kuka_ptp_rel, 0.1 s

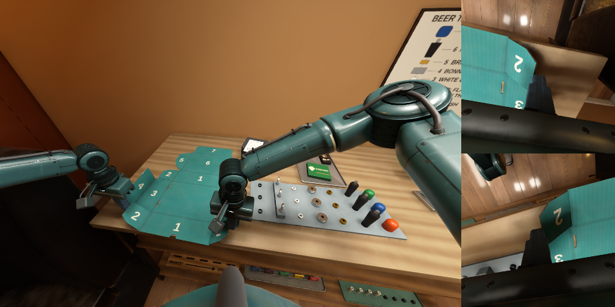R joints 105 10 -120 107 98 -60 103, 364 -3 61, 0 0 -100, 20 98 0, 0. L joints 104 67 -121 104 90 -71 25, 430 360 62, 2 0 -100, 18 98 0, 0. Torso joints 369. Base. Camera 116 0 513, 81 0 -59, 0 -100 0

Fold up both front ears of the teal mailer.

R: PTP_REL {A1 -0.08, A2 0.17, A3 -0.19, A4 0.28, A5 -0.30, A6 0.17, A7 0.18}
R: GRIP(0.2)
L: PTP_REL {A1 -0.18, A2 0.07, A3 0.00, A4 -0.37, A5 0.02, A6 0.13, A7 -0.43}
